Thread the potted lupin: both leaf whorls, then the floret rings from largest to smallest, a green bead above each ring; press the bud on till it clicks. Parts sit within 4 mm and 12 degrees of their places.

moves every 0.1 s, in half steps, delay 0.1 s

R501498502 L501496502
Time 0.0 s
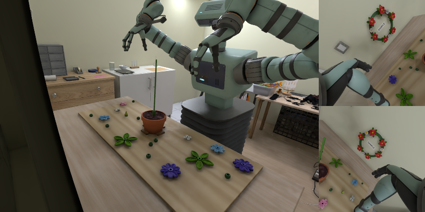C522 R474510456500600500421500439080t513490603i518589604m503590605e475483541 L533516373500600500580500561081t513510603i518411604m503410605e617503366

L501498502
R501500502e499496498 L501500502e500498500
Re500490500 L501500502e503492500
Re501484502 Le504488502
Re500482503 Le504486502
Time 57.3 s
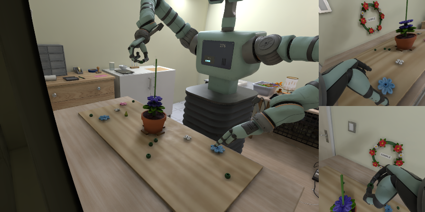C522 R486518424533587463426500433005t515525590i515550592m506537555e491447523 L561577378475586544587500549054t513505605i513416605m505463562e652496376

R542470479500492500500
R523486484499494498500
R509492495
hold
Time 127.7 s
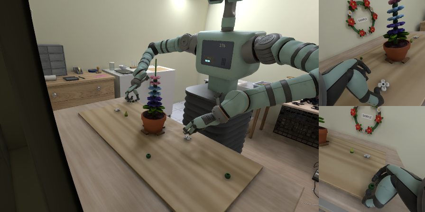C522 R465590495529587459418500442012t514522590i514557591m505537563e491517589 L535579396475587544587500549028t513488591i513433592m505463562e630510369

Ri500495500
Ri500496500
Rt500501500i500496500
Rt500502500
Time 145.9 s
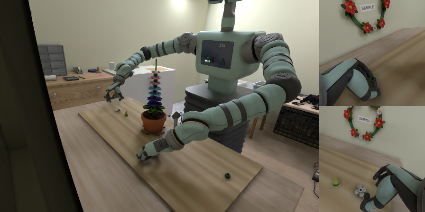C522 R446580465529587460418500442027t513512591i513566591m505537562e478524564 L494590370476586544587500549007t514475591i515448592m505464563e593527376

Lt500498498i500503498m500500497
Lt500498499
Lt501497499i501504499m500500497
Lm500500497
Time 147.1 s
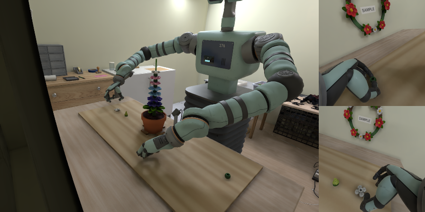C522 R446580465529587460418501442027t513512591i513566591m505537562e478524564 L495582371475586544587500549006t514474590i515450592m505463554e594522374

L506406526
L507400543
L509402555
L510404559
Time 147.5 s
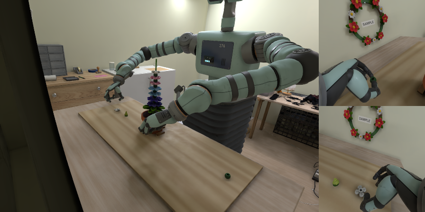C522 R446579465529587459418500442027t513512591i513566591m505537562e478524564 L496562380475587543587500549006t514474590i515450592m505463554e598506370

L511406561
L511404561
L510404559
L508406560e499444506
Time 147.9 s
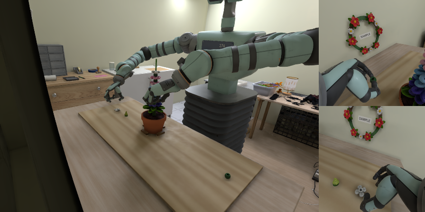C522 R446580465529587460418500442027t513512591i513566591m505537562e478524564 L497544391475587543587500549006t514474590i515450592m505463554e601494370

L508406560
L510406559
L511408558
L509412555
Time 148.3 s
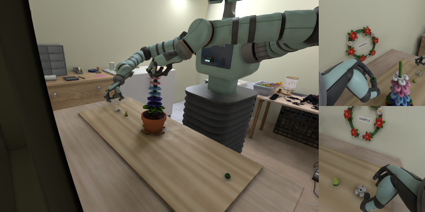C522 R446580465529587459418500442027t513512591i513566591m505537562e478524564 L499522406475587544587500549006t514474590i515450592m505463554e601482372

L507428546
L507448533
L505468519
L504486507
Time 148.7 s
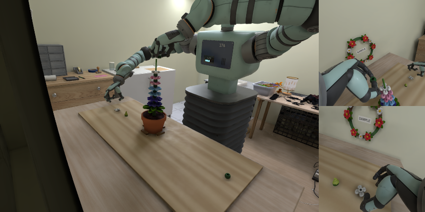C522 R446580465529587459418500442027t513512591i513566591m505537562e478524564 L500512412476587544587500549006t514474590i515450592m505463554e600475374

hold
hold
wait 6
L504498499
hold
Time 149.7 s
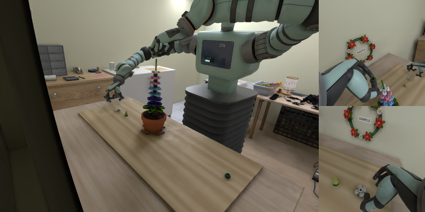C522 R446580465529587460418500442027t513512591i513566591m505537562e478524564 L500512412476587544587500549006t514474590i515450592m505463554e600475374

hold
hold
R506506495 L498498507
R511516488 L494500515
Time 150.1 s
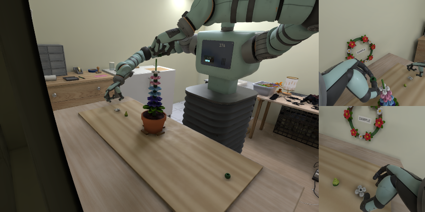C522 R446581464529587459418501442027t513512591i513566591m505537562e478525563 L500513413476587544587500549006t514474590i515450592m505463554e600475374

R513526484 L492502519
R514530483498500501500 L491502520
R513526484 L493502516
R510520490 L498502510
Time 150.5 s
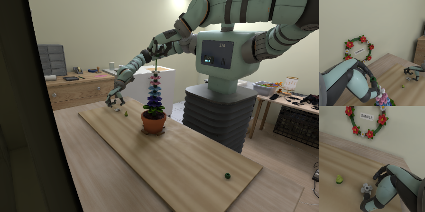C522 R448587461529586459418500442027t513512591i513566591m505537562e479530560 L497514416476587544587500549006t514474590i515450592m505463554e596475375

R508516494 L501504504
R507514496 L504506502
R504506499 L503510500
L503514500
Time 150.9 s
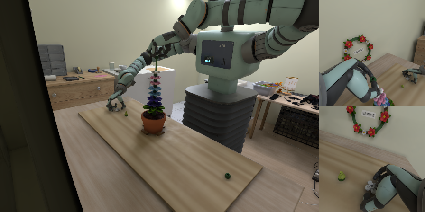C522 R449590460529586459418500442027t513512591i513566591m505537562e480532559 L497516417476587544587500549006t514474590i515450592m505463554e595476375

L503522500
L503528500
L504528502
L504526502
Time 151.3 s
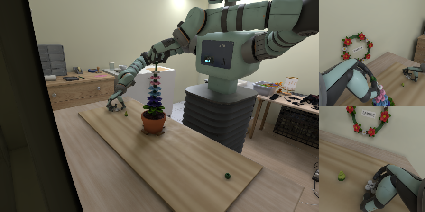C522 R449590460529586459418500442027t513512591i513566591m505537562e480532559 L497522417476587544587500549006t514474590i515450592m505463554e595479374

L503520500
L503514500
L501506502
L501500502
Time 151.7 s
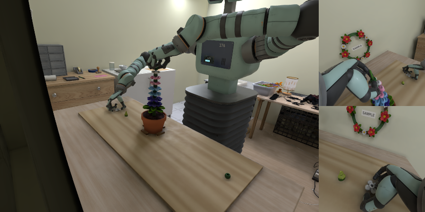C522 R449590460529586459418500442027t513512591i513566591m505537562e480532559 L497526417476587544587500549006t514474590i515450592m505463554e594481373

hold
Lt501497499i501504497
Rt500503500i500497500 Lt501498500i501503498
Rt501509499i501492500 L503498500t500499500i500501500
Rt500504500i500499500 L503500500t499500500i500499501
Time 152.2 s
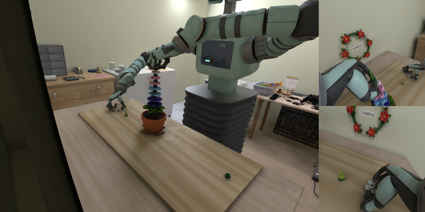C522 R449590460529586459418500442023t513515591i514563591m505537562e480532559 L497526417476587544587500549006t515475591i515450592m505463554e594482373

Rt500503499i500497499m500500499 Lt499501499i499498500
Ri500496500m500500501 L504498499t500502500i500498500
Rm500500501 L511494488t500503500i500497500
Rt501502500i501496500 L520492471t500506501i499493500m500500501e525494493
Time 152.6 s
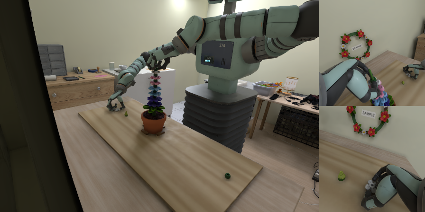C522 R449590460529586459418500442018t513518590i514560591m505537562e480532559 L498526416476587544587500549009t514476590i515448592m505463554e596482373

Rt501500500i500500499 L533498449t500505500i499493499m500501504e544498490
R503494500t500503500i500498499m500500498 L548510435t500503500m500500505e561506486
R503480500t500505499i501496498m500500497 L557530430m500500505
R504460499i501495499 L561546432m500500504
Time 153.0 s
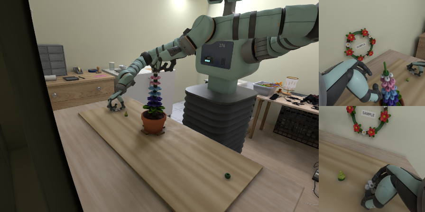C522 R449590460529586459418500442017t514518590i514559591m505537562e479531559 L505527404476586544587500549017t514481590i514441591m505463558e609483370

R511434494t500506499i501494499m500500497 L560554435
R520414486m500500497 L559556436m500500502
R531406475500498500500t500506498 L559556436
R542406466500496500500t501507498i501494498m500500497 L559556436
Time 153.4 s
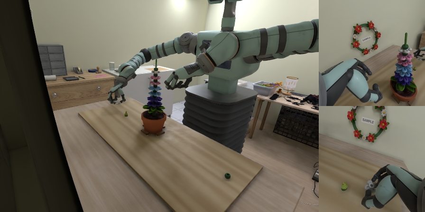C522 R452575458529587459418499442015t514519591i514557591m505537558e477524560 L518540390475586544587500549017t514481590i514440591m505463562e623488369

R549410459500494500500i501493498 L560556435
R551410455500492500500 L560556435
R551410455499492498500t500506498m500500498 L559556436
R551412458500494497500 L559556436
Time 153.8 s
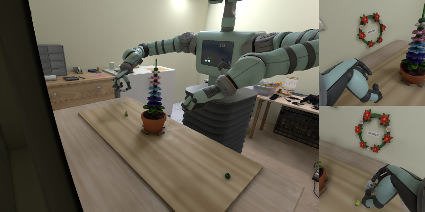C522 R464553447531587460421499438014t514520591i515557592m505537556e473516554 L533555373475586544587500549017t514481590i514440591m505463562e633492370

R551414458502494499500 L559554436
R551412458500492500500m500501498e488472450 L560556438
R553412457500492500500 L560556438
R554414456500494500500 L557554437
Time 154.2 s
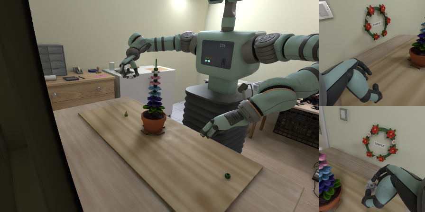C522 R473537439533587462424500435014t514520591i515557592m505537554e470508543 L544566361475586544587500549017t514481590i514440591m505463562e640499371

R554416453499494498500 L554552440
R554420453499492498500 L552548447
R556430452498492501500 L539534460
R554442453498494501500 L524520475e503528503
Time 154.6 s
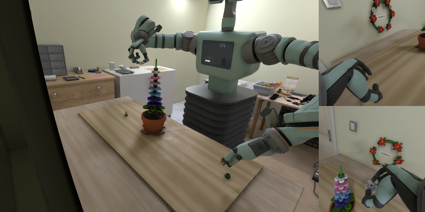C522 R485519428535587464428500431014t514520591i515557592m505538553e470499529 L555577348475586545587500549017t514481590i514440591m505463562e643508372

R544460462 L511508491e503518503
R531478475499498498500 L503500500e497508500
R515490490 Le497502500
hold
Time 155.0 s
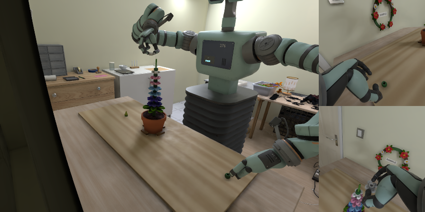C522 R494512420536587465429500429014t514520591i515557592m505538553e471495521 L558580345475586544587500549017t514481590i514440591m505463562e644510373

hold
hold
R501498502
hold
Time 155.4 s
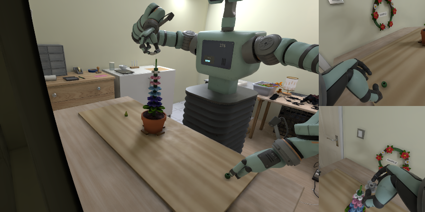C522 R494512420536586465429500429014t514520591i515557592m505538553e471495520 L557580345475586544587500549017t514481590i514440591m505463562e644510373

hold
hold
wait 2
R499496506 L501496504
R498496507 L499496506
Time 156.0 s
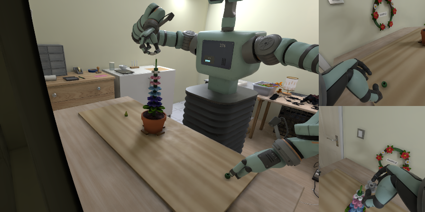C522 R494512420536586465429500429014t514520591i515557592m505538553e471495521 L557580345475586544587500549017t514481590i514440591m505463562e644510373

R499498506
L498494504
hold
hold
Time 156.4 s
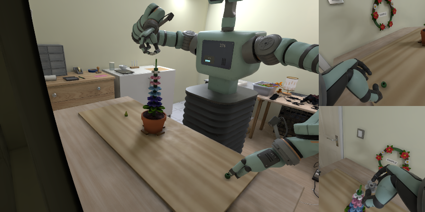C522 R494512420536586465429500429014t514520591i515557592m505538553e471495521 L557579346475586544587500549017t514481590i514440591m505463562e644510373

R507498496 L496506508
R514500491 L494516515
R517500486 L491526520499498498500
R519500485 L488532523
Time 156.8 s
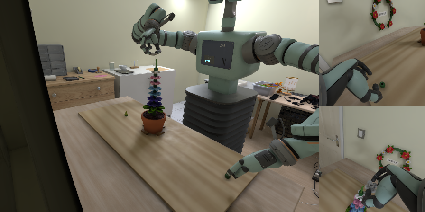C522 R496513418536586465429500429014t514520591i515557592m505538553e472495518 L556583348476587544587500549017t514481590i514440591m505463562e643512373

R515502487 L491528520
R509502492 L496520514
R504502499 L498514510
R501506504 L498512507
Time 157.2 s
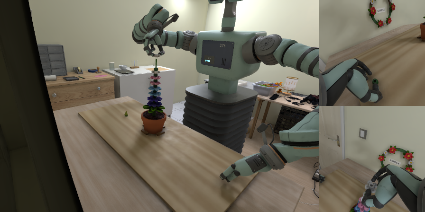C522 R498514415536586465429500429014t514520591i515557592m505538553e473495515 L554589351476587544587500549017t514481590i514440591m505463562e641515373

R501510504 L499506506
R501514504
R501522504
R500528503
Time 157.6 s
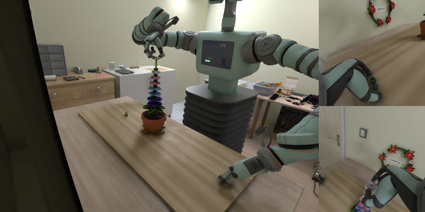C522 R498517416536586465429500429014t514520591i515557592m505538553e473498516 L554590351476587544587500549017t514481590i514440591m505463562e641516373

R500526503 L500496503
R501520504
hold
hold
